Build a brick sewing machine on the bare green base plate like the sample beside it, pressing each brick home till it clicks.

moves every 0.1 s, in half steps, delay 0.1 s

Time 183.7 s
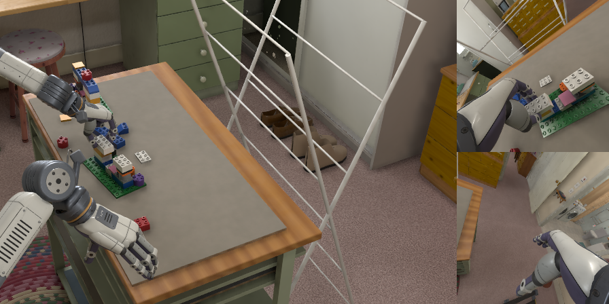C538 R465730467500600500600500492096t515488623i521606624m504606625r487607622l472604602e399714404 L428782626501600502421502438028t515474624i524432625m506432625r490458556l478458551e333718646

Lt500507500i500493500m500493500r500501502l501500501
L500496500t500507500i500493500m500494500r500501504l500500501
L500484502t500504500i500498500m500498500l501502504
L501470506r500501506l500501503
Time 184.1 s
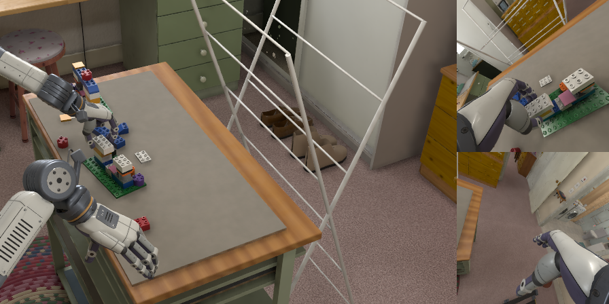C538 R465730467500600500600500492096t515488623i521606624m504606625r487607622l472604602e399713404 L428781626500600502421502438042t515481624i524425625m506425625r490459559l478459553e333718646

L500456528500496500500t501499500l501502505
L501456557500490500500t501500501i500500501m500500501r500501504l501501504
L499486585498486500500m500499501
L499522601498484500500i500499500r499500502l500500502e482504500
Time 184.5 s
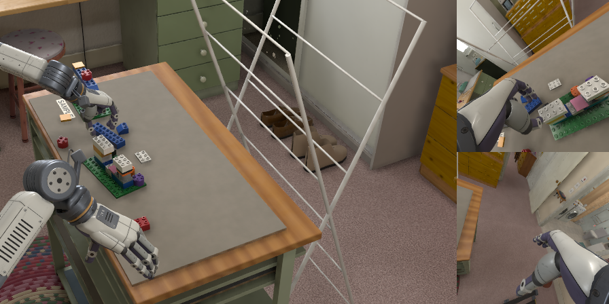C538 R465730467500600500600500492096t515488623i521606624m504606625r487607622l472604602e399713404 L428773634501600502424502435041t515481624i524425626m506425625r491460565l479461558e331718646

L501550605498484502500
L502556593498486500500
L500562566500490500500
L499562536500494500500
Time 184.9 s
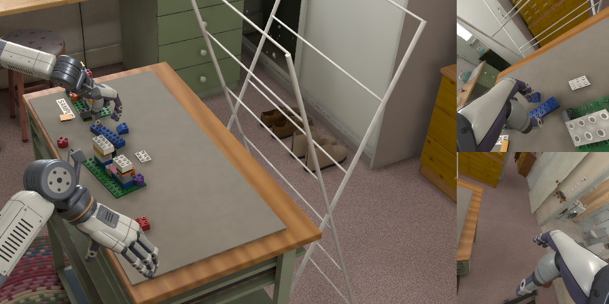C538 R465730467500600500600500492096t515488623i521606624m504606625r487607622l472604602e399713404 L428782653500600500431500428042t515482625i524425625m506425625r490460566l479461560e329718646

L500548512
L500532502
L500516500
hold
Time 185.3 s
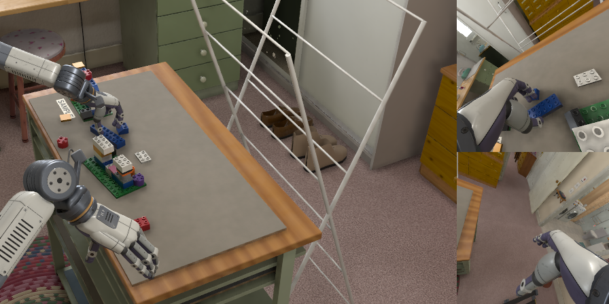C538 R465730467500600500600500492096t515488623i521606624m504606625r487607622l472604602e399713404 L428791656499600500432500426042t515482625i524425625m506425625r490460566l479461560e331718646

L500500500
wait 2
L500512500
L500522500
L500526500
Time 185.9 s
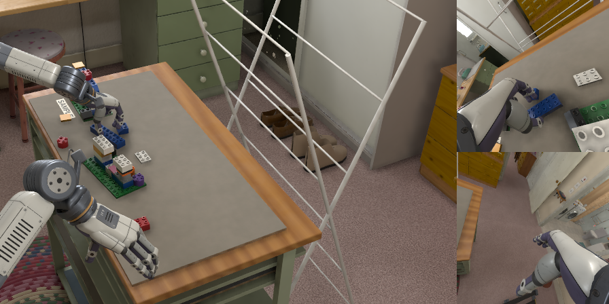C538 R465730467500600500600500492096t515488623i521606624m504606625r487607622l472604602e399713404 L428792656500600500432500426042t515482625i524425625m506425625r490460566l479461560e331718646

L500522500t500494500i500505500m500505500
L500516500
L500510500t500494500i500505500m500505500
Lt500494500i500505500m500505500
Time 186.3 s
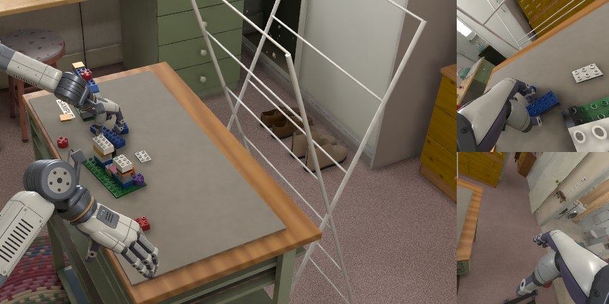C538 R465730467500600500600500492096t515488623i521606624m504606625r487607622l472604602e399713404 L428797656500600500432500427034t515477625i524428625m506429626r490460566l479461560e333718646

Lt500498500i500505500m500505500
Lt500500499i500505500m500501500
Lt500494499i500501500m500502499r500500499l500500499
Lt500492498r500500497l500500498
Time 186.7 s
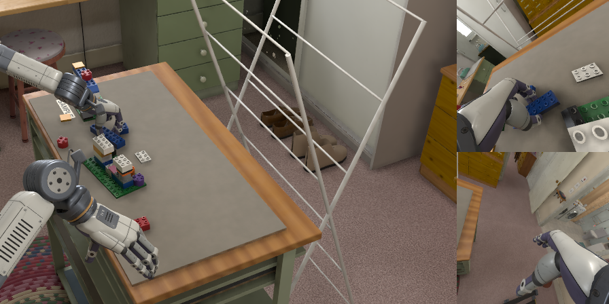C538 R465730467500600500600500492096t515488623i521606624m504606625r487607622l472604602e399713404 L428797656500600500432500426029t515476625i524433626m506432626r490460566l478461560e333718646

Lm500502499l501500497
Lt500494499i500502499r500500497
Lm500503499r500499498l501499498
hold
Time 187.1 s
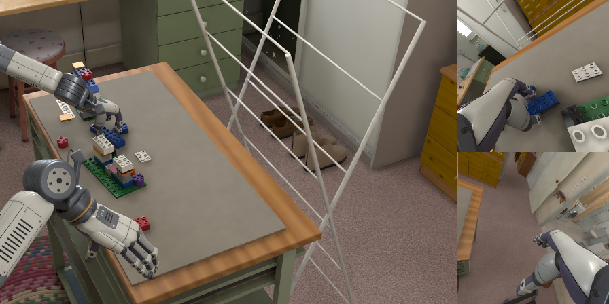C538 R465730467500600500600500492096t515488623i521606624m504606625r487607622l472604602e399713404 L427797656500600500432500426028t515474624i524431625m506431626r490460563l479461557e333718646

hold
L500486500
L500468500
L501440496
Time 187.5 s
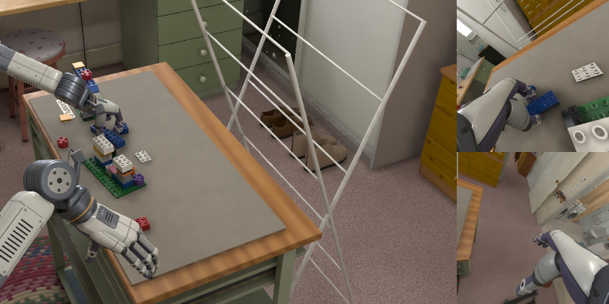C538 R465730467500600500600500492096t515488623i521606624m504606625r487607622l472604602e399713404 L428796656500600500432500426028t515475625i524432625m507431625r490459562l479460556e333718646

L503416488
L508408469500502500500
L515414443500506500500
L522440418500508500500
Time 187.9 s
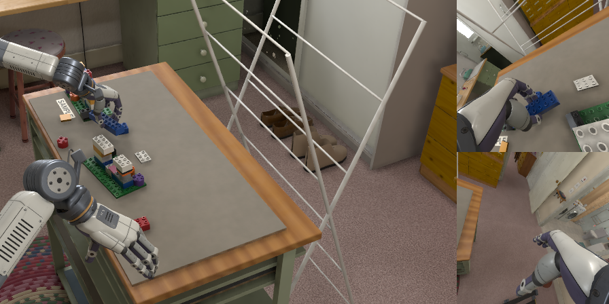C538 R465730467500600500600500492096t515488623i521606624m504606625r487607622l472604602e399713404 L429779652500600500432500427028t515475625i524432625m507431625r490459562l479460556e330717646

L528464403500510500500
L530482393500510500500t501494499r500499499l500500499
L530488389500510500500
L530492393500510502500
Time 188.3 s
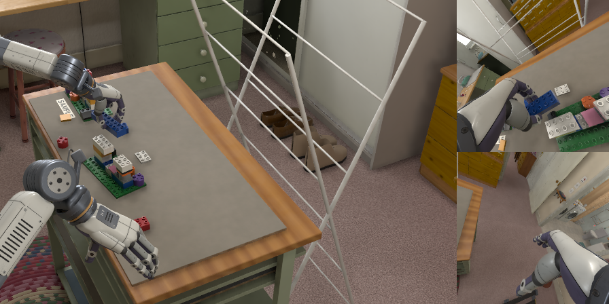C538 R465730467500600500600500492096t515488623i521606624m504606625r487607622l472604602e399713404 L434772632500600501427500432028t515475625i524431625m507431625r490459561l479460555e339719646

L527492401500508500500
L522498418500508500500
L518504438
L511512463498504500500
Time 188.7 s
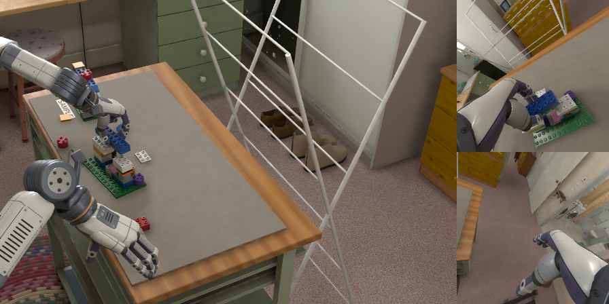C538 R465730467500600500600500492096t515488623i521606624m504606625r487607622l472604602e399713404 L439771614500600501423501436028t516475625i524431625m507431625r490458561l479460555e351721645

L504516484
L500514498
hold
hold
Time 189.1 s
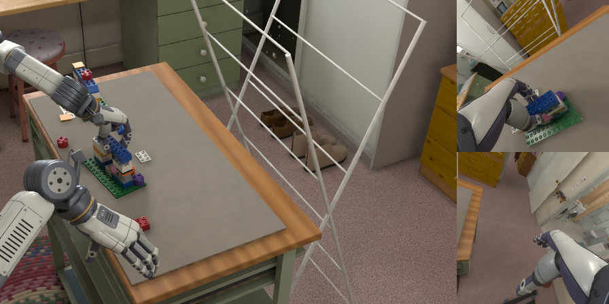C538 R465730467500600500600500492096t515488623i521606624m504606625r487607622l472604602e399713404 L440774611500600500422500437028t516475625i524431625m507431625r490458561l479460555e353722644

hold
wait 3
L500502498500500502500
L500506498501500504500
L500506498
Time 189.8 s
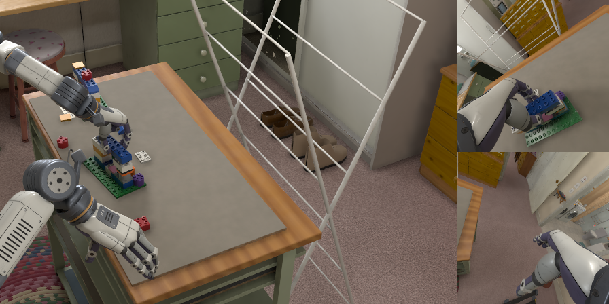C538 R465730467500600500600500492096t515488623i521606624m504606625r487607622l472604602e399713404 L440774611500600500422500437028t516475625i524431625m507431625r490458561l479460555e353722644

L500506500
L500506500
L500506500
L500504500
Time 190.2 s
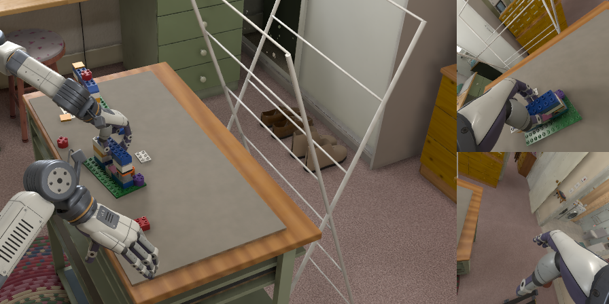C538 R465730467500600500600500492096t515488623i521606624m504606625r487607622l472604602e399713404 L440775610498600501422499437028t516475625i524431625m507431625r490458561l479460555e354722644

hold
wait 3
L500506500t502484496i499507498m499508497
L500512500t504470490i498515496m499515495r500500499
L500520500t506457480i497522493m499521491r500500498l500499498
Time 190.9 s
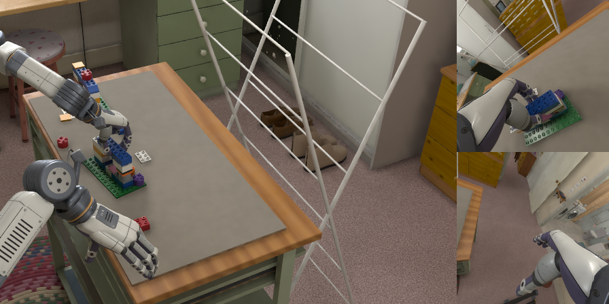C538 R465730467500600500600500492096t515488623i521606624m504606625r487607622l472604602e399713404 L440776610499600501422499437027t516474625i524432625m506432625r490458561l479460555e354722644

L500526500t506456479i497521493r500499497
L500532500t506457479l500499498
L500536500t505457479r500499497l500499498
L500536502
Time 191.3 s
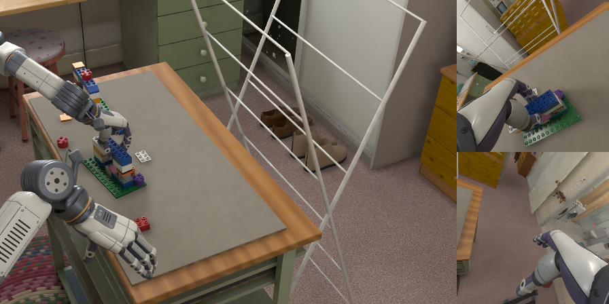C538 R465730466500600500600500492096t515488623i521606624m504606625r487607622l472604602e399713404 L440776610500600501423501437025t515472624i523433625m506432625r490458558l478459553e354722644

hold
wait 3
L500536502
L500540502
hold
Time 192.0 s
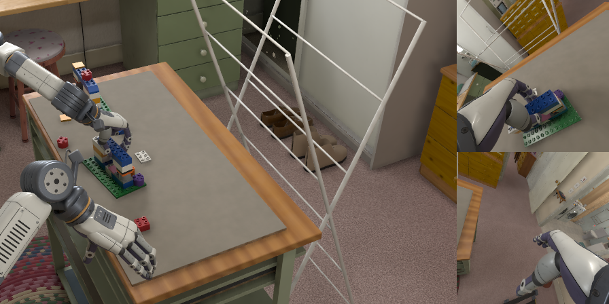C538 R465730466500600500600500492096t515488623i521606624m504606625r487607622l472604602e399713404 L440777610500600501423501437025t515472624i523433625m506432625r490457556l478458551e354722644

hold
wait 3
L500520502t502477492i499511497m500511496
L500506502t499500500i500501500m500501500
L502500502t500502500i500498500m500499500
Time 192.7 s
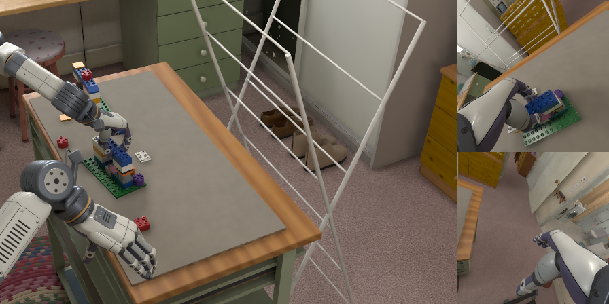C538 R465730466500600500600500492096t515488623i521606624m504606625r487607622l472604602e399713404 L440777610500600501423500437026t515473624i523432625m506432625r490457556l478458551e354723644

L500496500t500504500i500496500m500496500
L498496500t500507500i500493500m500493500r500501502l500501501
L498496500t500507500m500493500r500501504l501503503
L500486500t500504500i500498500m500498500r500501503l500501503
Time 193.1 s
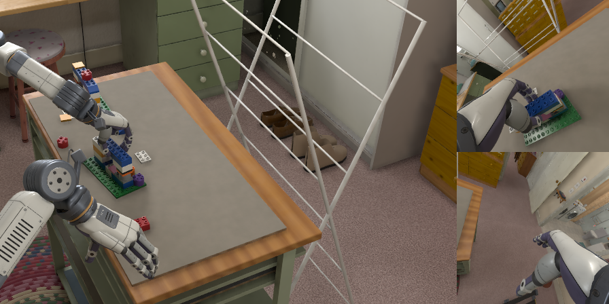C538 R465730467500600500600500492096t515488623i521606624m504606625r487607622l472604602e399713404 L440776610498600501422499437040t515480624i523426625m506425625r490458558l478459553e354722644

L502468502r500501506l501501505
L500440512500494500500t500499500r500501505l501501504
L499426522500486500500t501500500i500499500m500500501r500501505l501501504
L497446540500474500500r500500502
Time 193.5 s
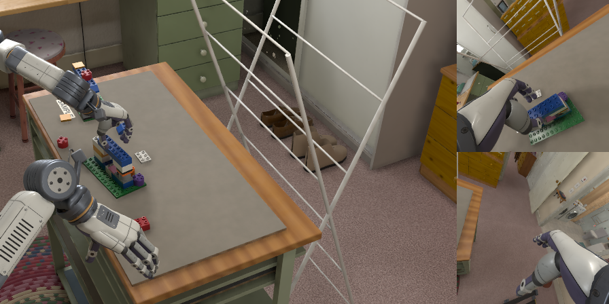C538 R465730467500600500600500492096t515488623i521606624m504606625r487607622l472604602e399713404 L440766613499600501425499434040t515481624i523426625m506426625r490460564l479461558e354721644

L495482554500466500500m500499500r500500502
L496514564500460500500r500500501l500500501
L498528564500460500500
L498532562500460498500
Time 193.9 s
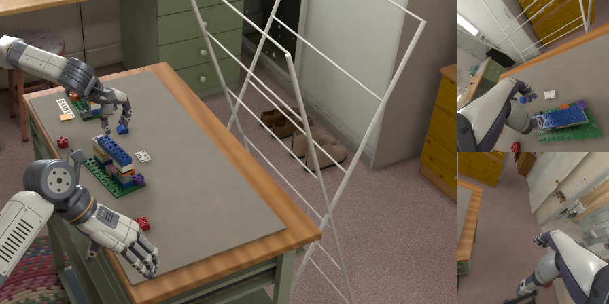C538 R465730467500600500600500492096t515488623i521606624m504606625r487607622l472604602e399713404 L439765623498600500442499419042t515481624i523425625m506425625r490460566l479461559e353721644

L496534562500460498500
L496534564500458500500
L496532564502460500500
L498532562502460500500
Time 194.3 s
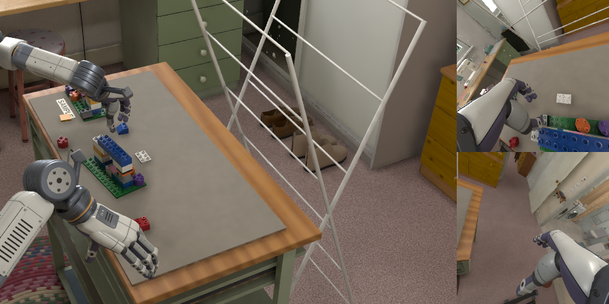C538 R465730467500600500600500492096t515488623i521606624m504606625r487607622l472604602e399713404 L439771635499600499467499406042t515481624i523425625m506425625r490460566l479461560e353722644

L496534564500460500500
Re498500500 L496534562500460500500e515500496
L496532562500460500500e516500498
L498530562502460498500e523502497
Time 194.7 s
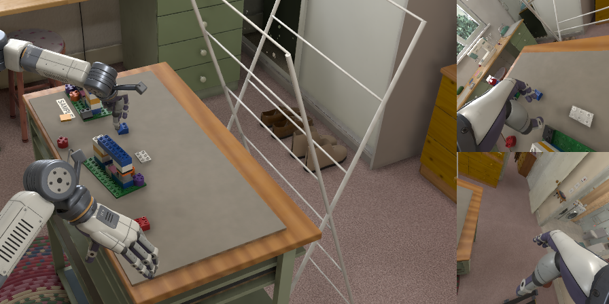C538 R465730467500600500600500492096t515488623i521606624m504606625r487607622l472604602e399713404 L438778648499600499494499400042t515481624i523425625m506425625r490460566l479461560e355723644

L498532562502460500500
L496530562502460500500
L497532558500462500500
L496532550500468500500
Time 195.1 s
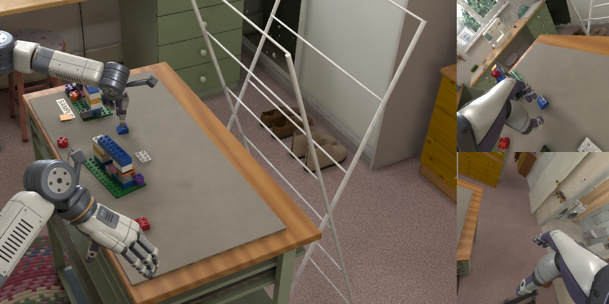C538 R465730467500600500600500492096t515488623i521606624m504606625r487607622l472604602e399714404 L437784660499600500522500402042t515481624i523425625m506425625r490460566l479461560e360724643

L497530538500476500500
L497528522502486500500
L501522508
hold
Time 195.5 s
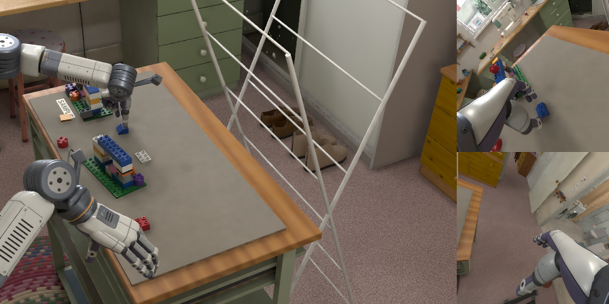C538 R465730467500600500600500492096t515488623i521606624m504606625r487607622l472604602e399714404 L437790667499600500536500407042t515481624i523425625m506425625r490460566l479461560e364725641

L500504500
hold
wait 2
L500514500
L500526500
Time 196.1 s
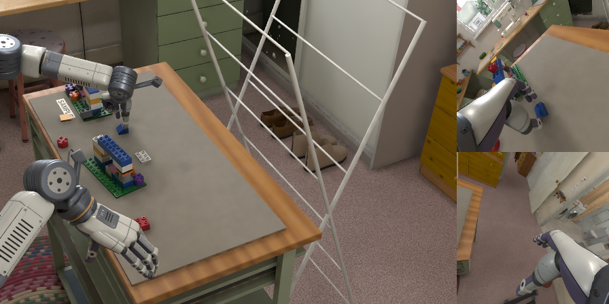C538 R465730467500600500600500492096t515488623i521606624m504606625r487607622l472604602e399714404 L437792667499600500536500407042t515481624i523425625m506425625r490460566l479461560e364726641

L500532500
L500526500t500495500i500504500m500505500
L498518500
L500508500i500504500
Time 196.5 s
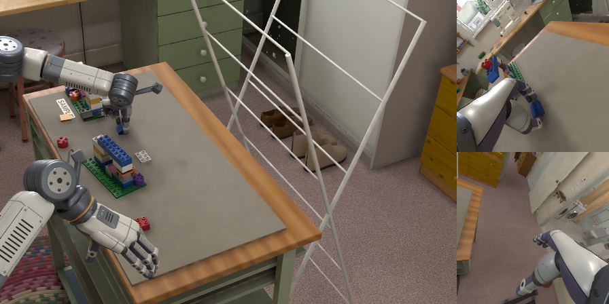C538 R465730467500600500600500492096t515488623i521606624m504606625r487607622l472604602e399714404 L437797667499600500536500407037t515479624i523427625m506427625r490460566l479461560e365727641

Lt500497500i500504500m500505500
Lt499497500i500504500
Lt499497500i500504500m500505500
Lt500501500i500504500m500499500
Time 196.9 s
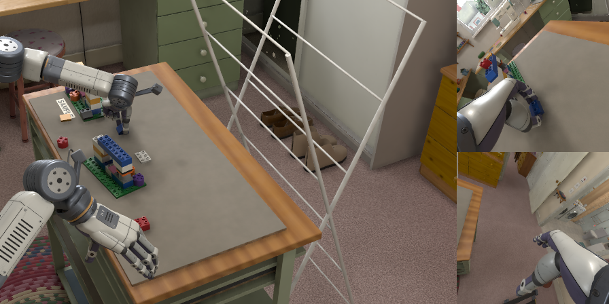C538 R465730467500600500600500492096t515488623i521606624m504606625r487607622l472604602e399714404 L437798667499600500536500407030t515476624i523431625m506432625r490460566l479461560e365727641

Lt500498500i501500500m500501500
Lt500495499m500502499r500500498l500499498
Lt501494499i500500499m500503499r500500497l501500497
Li499502500
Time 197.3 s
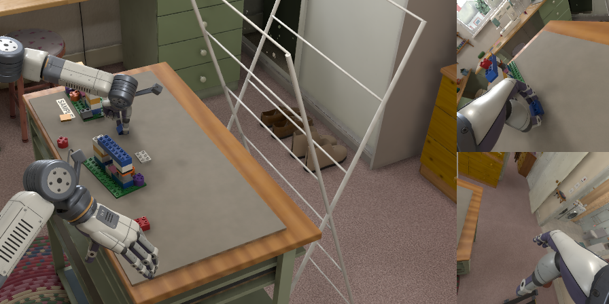C538 R465730467500600500600500492096t515488623i521606624m504606625r487607622l472604602e399714404 L437797667499600500536500407029t515476624i524431625m506432625r490460565l479461558e365727641

Lr500500497l500500498
hold
Lt500496499r500499498l500499499
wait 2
L500486500
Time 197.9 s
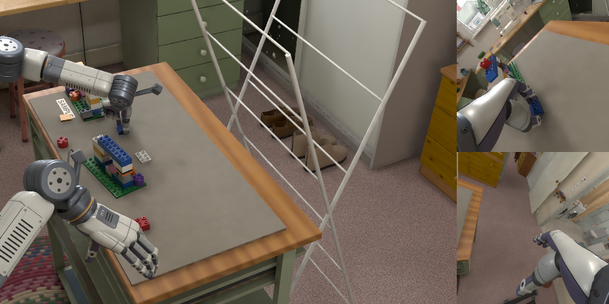C538 R465730467500600500600500492096t515488623i521606624m504606625r487607622l472604602e399714404 L437797667499600500536500407029t516476624i523432626m507432625r490459561l479460556e365727641

L498470498498502500500
L496450487498510500500
L493442475500522500500
L490450465500532500500
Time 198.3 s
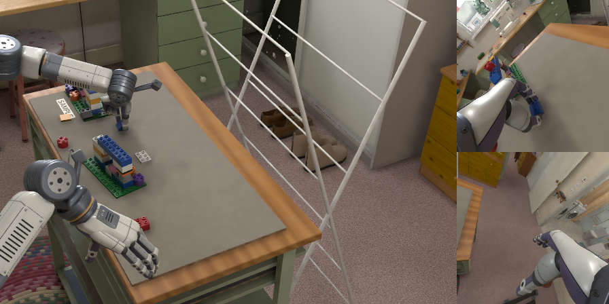C538 R465730467500600500600500492096t515488623i521606624m504606625r487607622l472604602e399714404 L436791666500600500532500405029t516476624i523432626m507432625r490459561l479460556e361725642

L489466460500538500500
L489476458500540500500
L489478456500542500500
L489478456500542500500
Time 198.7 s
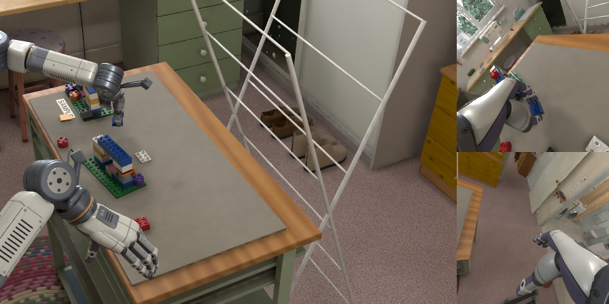C538 R465730467500600500600500492096t515488623i521606624m504606625r487607622l472604602e399714404 L434784659499600500510500400029t516476624i523432626m507432625r490459561l479460556e355723644

L487478458500540500500
L487478458500540500500
L489478458498540500500
L489478458498540500500
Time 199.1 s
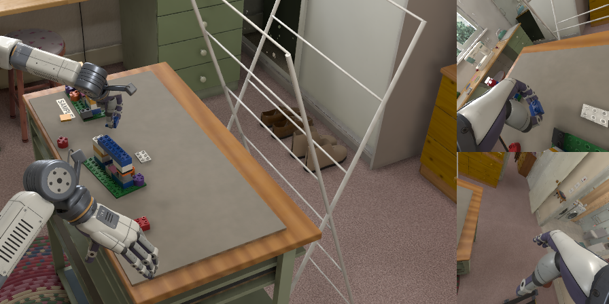C538 R465730467500600500600500492096t515488623i521606624m504606625r487607622l472604602e399714404 L432780650500600501481501402029t516476624i523432626m507432625r490459561l479460556e347721645

L489478456500540500500
L489478456500540500500
L489476458500540500500e463496503
L489478458500540500500e466500502
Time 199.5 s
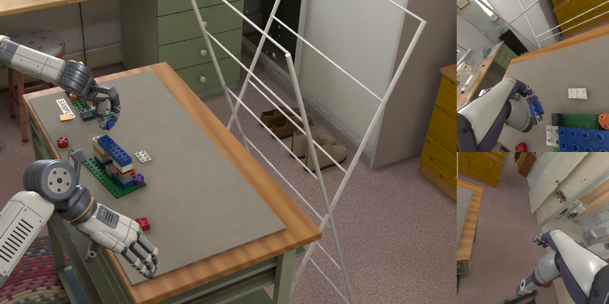C538 R465730467500600500600500492096t515488623i521606624m504606625r487607622l472604602e399714404 L430775641500600501455500411029t516476624i523432626m507432625r490459561l479460556e340719646

L487478458498540500500
L489480458498538500500
L491482461500536500500
L492498467500530500500
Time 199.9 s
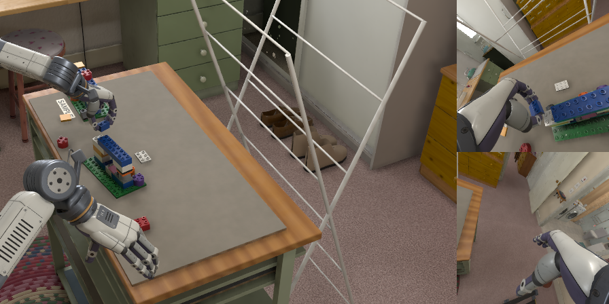C538 R465730467500600500600500492096t515488623i521606624m504606625r487607622l472604602e399714404 L428770632500600500430500429029t516476624i523432626m507432625r490459561l479460556e332718646

L495516477500522500500
L495526489498512500500
L499524496
L500514500
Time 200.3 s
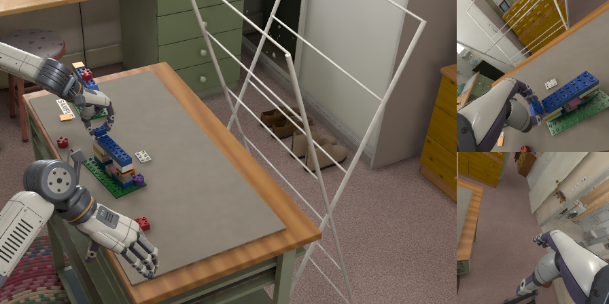C538 R465730467500600500600500492096t515488623i521606624m504606625r487607622l472604602e399714404 L427772628500600500421500439029t516476624i523432626m507432625r490459561l479460556e330718646

L500506500500500500500
hold
L500500500
hold
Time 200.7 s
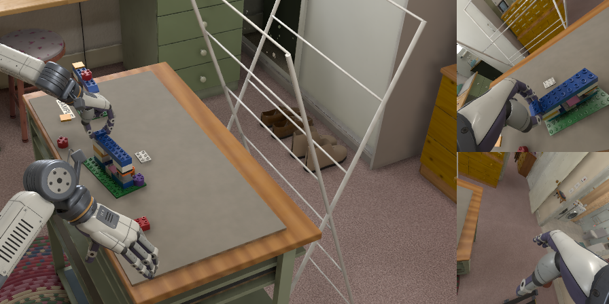C538 R465730467500600500600500492096t515488623i521606624m504606625r487607622l472604602e399714404 L426774628500600500421500439029t516476624i523432626m507432625r490459561l479460556e330718646

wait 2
L500502498499500496500
L502504496497502494500
Lt499496500i500502499m500502500l500500499
L500502498500500498500
L500504500
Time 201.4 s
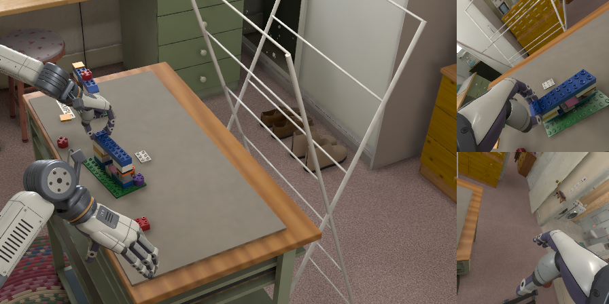C538 R465730467500600500600500492096t515488623i521606624m504606625r487607622l472604602e399714404 L427775627503600499420501440029t515476624i523432625m507432625r490459561l479460555e329717646

hold
L502506500
L500506500
L500506500
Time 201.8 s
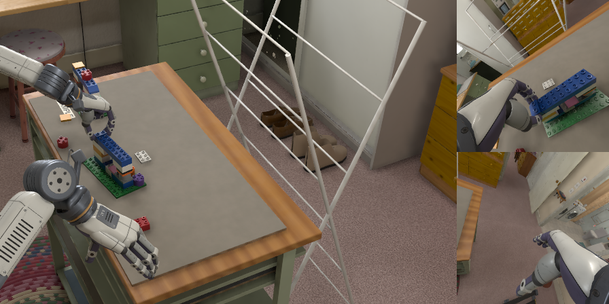C538 R465730467500600500600500492096t515488623i521606624m504606625r487607622l472604602e399714404 L427776627503600499420502439029t515476625i524432625m507432626r490459561l479460555e329717646

hold
hold
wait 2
L500506500t501486497i499507499m500507498
L500510500t503471490i498514496m499514495r500500499
